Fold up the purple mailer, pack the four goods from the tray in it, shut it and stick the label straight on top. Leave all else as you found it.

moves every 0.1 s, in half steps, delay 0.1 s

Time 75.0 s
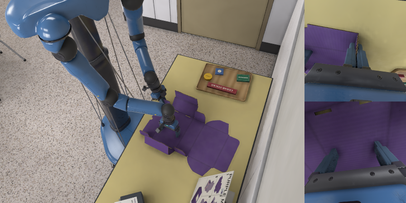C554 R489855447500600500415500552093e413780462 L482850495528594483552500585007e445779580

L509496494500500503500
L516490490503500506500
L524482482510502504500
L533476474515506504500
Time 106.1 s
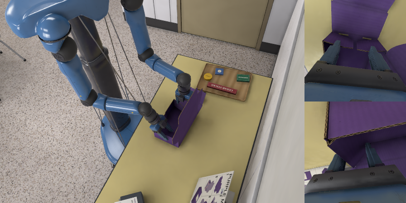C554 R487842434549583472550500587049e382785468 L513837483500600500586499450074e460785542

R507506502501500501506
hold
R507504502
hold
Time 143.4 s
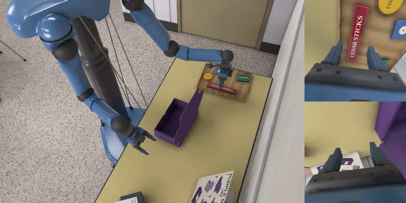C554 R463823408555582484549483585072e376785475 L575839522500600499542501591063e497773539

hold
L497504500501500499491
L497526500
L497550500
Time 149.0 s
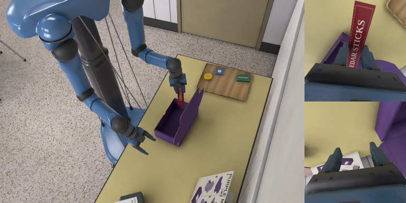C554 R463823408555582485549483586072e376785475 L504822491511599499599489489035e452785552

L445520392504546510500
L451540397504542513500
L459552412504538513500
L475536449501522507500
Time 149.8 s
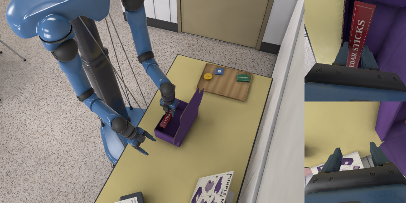C554 R463823408555582485549483586072e376785475 L491831465501600500587499451035e459784537

L501530499
L506560497499500501500
L504570499
L503568500
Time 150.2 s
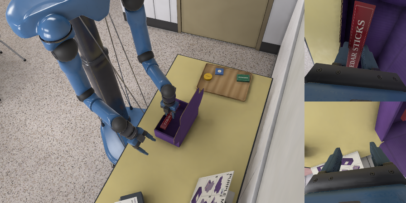C554 R463823408555582485549483585072e376785475 L492840464500600500587500451035e459784537

L501558501
L500544500
L500530500
L500520500
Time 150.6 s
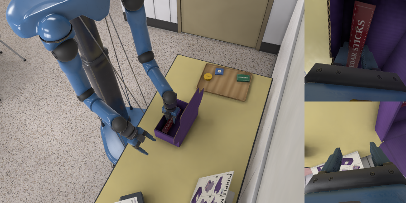C554 R463823408555582485549483586072e376785475 L492852464500600500587500451035e459784537

L500512500
hold
hold
L500500500500500500510
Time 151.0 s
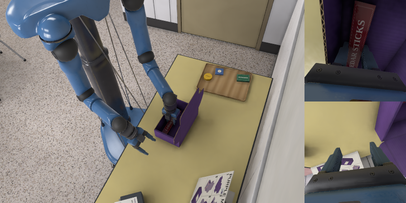C554 R463823408556582485549483586072e376785475 L492854464500600499587500451035e459784537

hold
hold
hold
hold
hold
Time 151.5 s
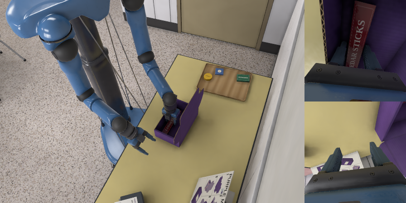C554 R463823408555582485549483586072e376785475 L492854464500600499587500451045e459784537

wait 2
L500466500
L500430500
L501410504500498500500
L505406511501494501500
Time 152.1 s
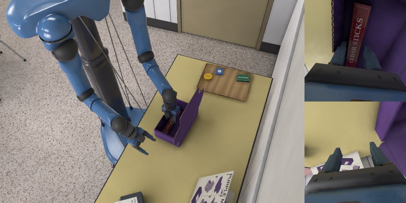C554 R463823408555582485549483586072e376785475 L492841465500600499587499451045e459784538

L521420530501482501500
L537442550501468504500
L548470567501458504500
L557492576500452503500
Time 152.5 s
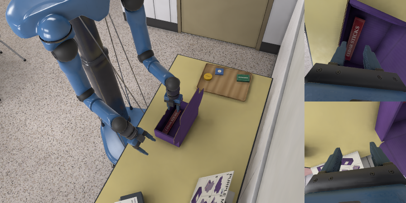C554 R463823408556582485549483586072e376785475 L499828474498600499596502471045e459785541

L561506583501450501500
L566512586501450501500
L568514587500450500500
L569516589501448499500
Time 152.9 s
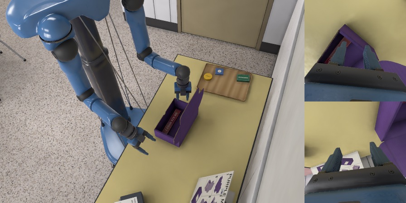C554 R463823408556582485549483586072e376785475 L514830493497600498600503509045e456785546

L569516592501450499500
L571512593501450499500
L572510592501450499500
L572508592503450497500
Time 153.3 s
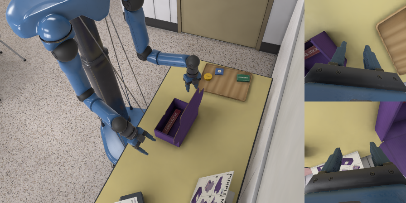C554 R463823408556582485549483586072e376785475 L529833513498600497589503546045e458785547

L572506592503450497500
L572504592503450497500
L569506589504450499500
L566508586503450500500
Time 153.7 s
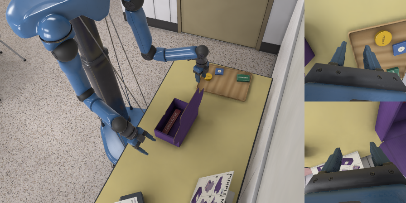C554 R463823408556582485549483586072e376785475 L544834533500600498565502576045e466784547

L564520580503452500500
L555530569503458500500
L532520542503474500500
L511506514
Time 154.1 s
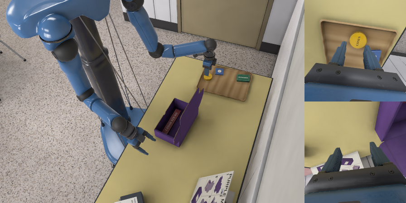C554 R463823408555582485549483586072e376785475 L555839547499600499540501592045e476782548

hold
L499498499
hold
hold
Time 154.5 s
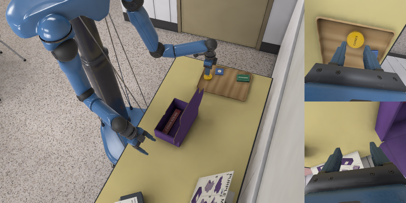C554 R463823408556582485549483586072e376785475 L555839547500600500539500592045e476782548

L501528499501500499529
L501552499
L500554500
L500546500
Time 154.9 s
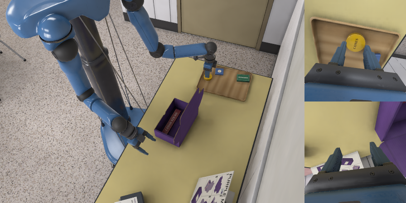C554 R463823408555582485549483586072e376785475 L556847547500600500539500592047e476782548

L500538500
L500526500
L500512500
L500504500
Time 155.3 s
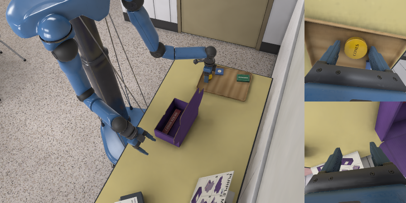C554 R463823408555582485549483586072e376785475 L556854547500600500539500592074e477782548

hold
hold
L499498501500500500497
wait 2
L500500500
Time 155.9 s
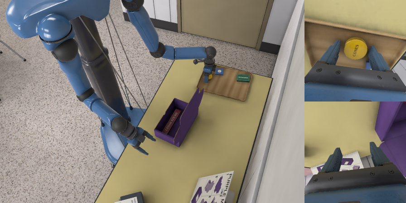C554 R463823408555582485549483586072e376785475 L556854547500600500539500592072e476782548

L500500500500500500497
L500500500500500500497
L500500500500500500497
L500498500500500500497
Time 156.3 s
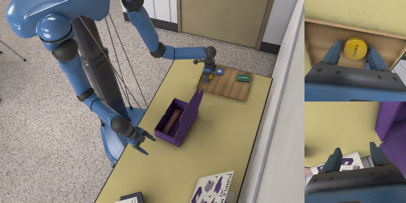C554 R463823408555582485549483586072e376785475 L556854547500600500539500592066e477782548

L500498500500500500497
L500500500500500500497
L500500500500500500497
L500500500500500500497
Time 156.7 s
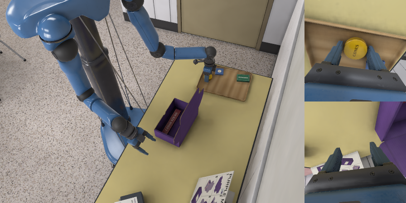C554 R463823408555582485549483586072e376785475 L556854547500600500539500592060e477782548

L500500500500500500497
L500500500500500500497
L500498500500500500497
L500498500500500500497
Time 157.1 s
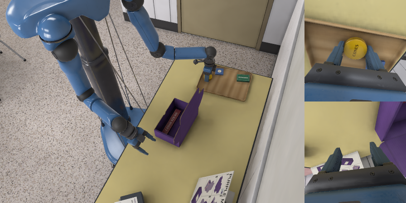C554 R463823408555582485549483586072e376785475 L556854547500600500539500592056e477782548

hold
L500500500500500500497
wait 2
L497472494500500500497
L493446487500502500500
L482440462500504503500
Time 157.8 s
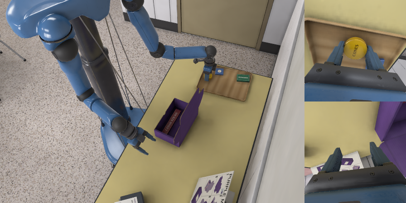C554 R463823408555582485549483586072e376785475 L555848546500600500540499592055e475782548

L470444434501506504500
L455454416500506503500
L444466407499508501500
L434472408499510499500
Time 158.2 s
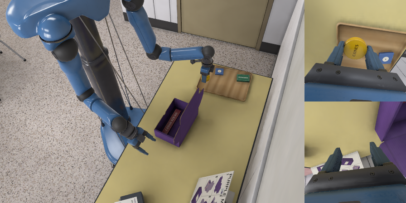C554 R463823408555582485549483585072e376785475 L546837529499600501545500590055e469784545

L428472411497512497500
L424474412496514496500
L422474414494514494500
L421472415496514493500
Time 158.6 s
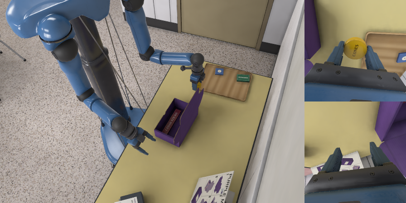C554 R463823408555582485549483586072e376785475 L529831509503600499553499585055e458785547

L421472415496516493500
L424476412497520494500
L428478408499520496500
L434480403497520497500
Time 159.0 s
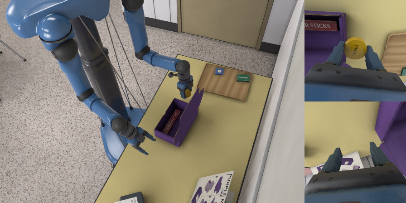C554 R463823408555582485549483586072e376785475 L513826490508600497564497577055e454785548

L438484399499522499500
L445492394500524500500
L454498389501524504500
L462508386503524506500
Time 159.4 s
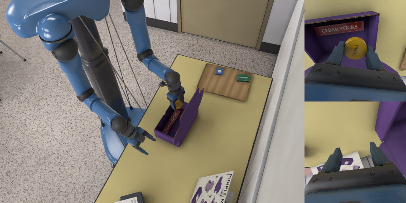C554 R463823408555582485549483586072e376785475 L500824467507600497576496565055e460784538

L472518388504524507500
L481534394506522509500
L487544406506518509500
L494530442503510506500
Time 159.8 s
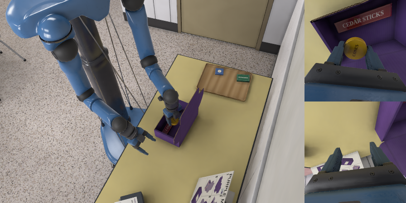C554 R463823408555582485549483585072e376785475 L495830445502600501586498551055e466779519

hold
hold
hold
hold
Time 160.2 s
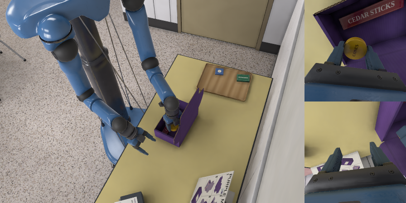C554 R463823408555582485549483586072e376785475 L495831442501600501586499550055e466778516

L501502499
hold
hold
hold
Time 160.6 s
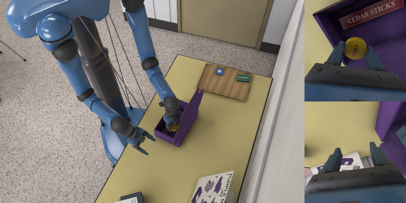C554 R463823408555582485549483585072e376785475 L495832442501600501586499550055e466778516

hold
L506530500500498500500
L507560499499496501500
L504570499
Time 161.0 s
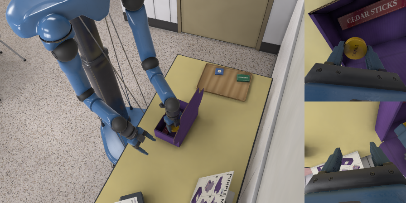C554 R463823408556582485549483586072e376785475 L496839442500600501586500552055e467778516

L503566500
L500556500
L500542500
L500530500
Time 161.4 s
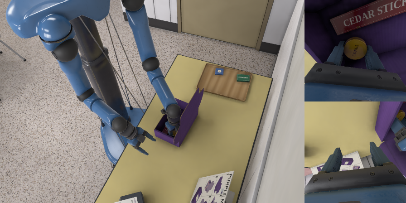C554 R463823408555582485549483586072e376785475 L496851442500600500586500552055e467777515

L500520500
L499510499
hold
hold
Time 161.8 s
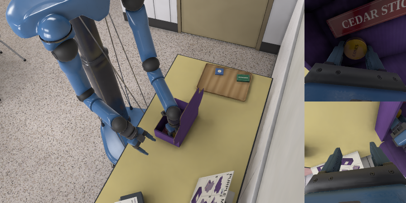C554 R463823408555582485549483586072e376785475 L496854442500600500586500552055e468777514

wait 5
L499500501500500500510
hold
hold
hold
hold
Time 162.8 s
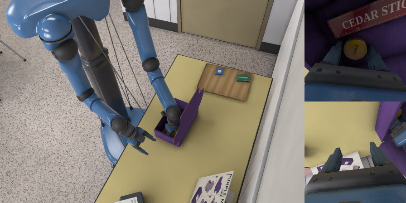C554 R463823408555582485549483586072e376785475 L496854442500600500586500552065e467777514

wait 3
L500464500
L501426501
L503406506499500499500
L507402518497498497500
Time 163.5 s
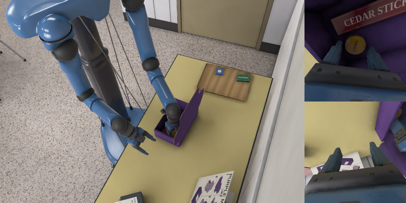C554 R463823408555582485549483586072e376785475 L496844442500600500586500552065e467778517

L519420546494496497500
L534442573489494494500
L548466590486490491500
L556482599487488490500
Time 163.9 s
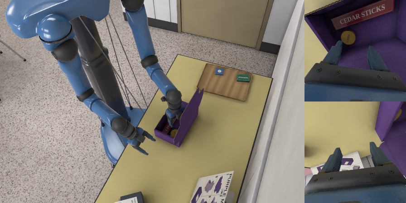C554 R463823408556582485549483586072e376785475 L502828454504600493584500555065e463783531

L563492600487488490500
L569498597487486487500
L575504595489484486500
L579506593490484487500
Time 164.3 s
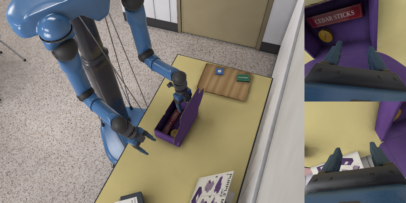C554 R463823408556582485549483586072e376785475 L516826475514598484578500563065e457785546

L583508589490484487500
L588510585492484486500
L592512581495482486500
L598512578495480486500
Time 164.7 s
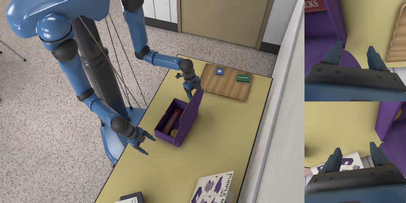C554 R463823408556582485549483586072e376785475 L535828494525595479569498572065e454785549

L602510574496480487500
L604510570496480487500
L606510564497478486500
L608510563499478487500
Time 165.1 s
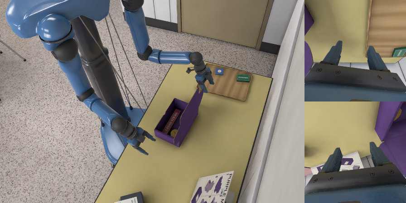C554 R463823408556582485549483586072e376785475 L557831510536591480558495582065e461785546

L611510560497478489500
L614508557497476489500
L614504554497476489500
L614502551496476490500
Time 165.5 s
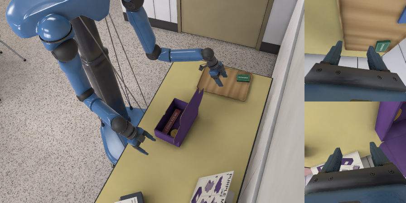C554 R463823408556582485549483586072e376785475 L581833523547587485542493590065e477782545

L612502550494476491500
L608504551493478490500
L602514554489478491500
L588522551487482493500
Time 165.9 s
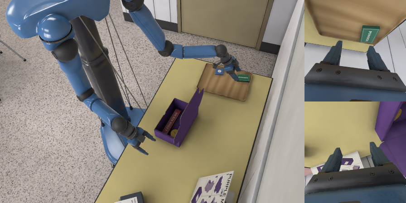C554 R463823408556582485549483586072e376785475 L605834534555583489526496596065e496774546

L550514532490488496500
L517504512
hold
L499498499501500499500
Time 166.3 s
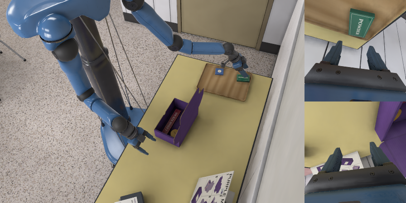C554 R463823408555582485549483586072e376785475 L615837539557581488519501598065e503771548

hold
L500504500
L501526504
L500548506501498501500
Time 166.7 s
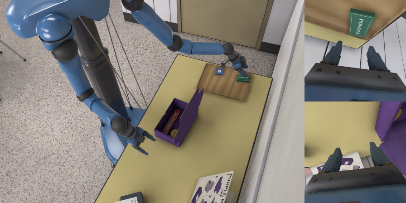C554 R463823408556582485549483586072e376785475 L614838539558581488519500598065e504770548

L499554504
L500546503
L499536501
L500524500
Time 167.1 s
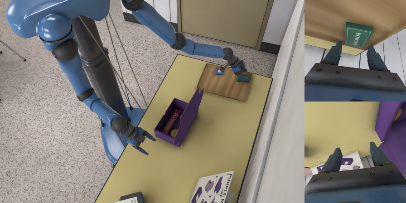C554 R463823408555582485549483586072e376785475 L614849540557581490518500598065e509766548

L500514500
hold
hold
hold
